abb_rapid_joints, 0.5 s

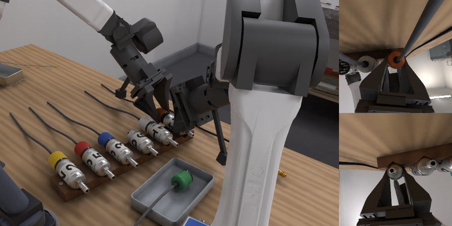R joints 29 18 114 9 55 -36, 407 -18 835, 17 75 -64, -98 22 -1, 31. L joints 23 20 110 22 46 -75, 422 52 831, 3 -77 -64, 94 -20 28, 31. Camera -172 -339 1267, 73 45 -51, 57 -82 8
T_ROB_R: MoveAbsJ [29.4,18.4,113.8,9.1,55.4,-35.8], vmax, fine, tool0;
T_ROB_R: g_MoveTo 30.9;
T_ROB_L: MoveAbsJ [22.8,20.5,110.3,22.2,45.9,-75.1], vmax, fine, tool0;
T_ROB_L: g_MoveTo 31.0;

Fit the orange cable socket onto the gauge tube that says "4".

T_ROB_R: MoveAbsJ [29.2,18.6,113.5,9.6,55.0,-35.9], vmax, fine, tool0;
T_ROB_R: g_MoveTo 20.9;
T_ROB_L: MoveAbsJ [23.1,20.3,110.9,20.6,45.9,-73.1], vmax, fine, tool0;
T_ROB_L: g_MoveTo 21.0;
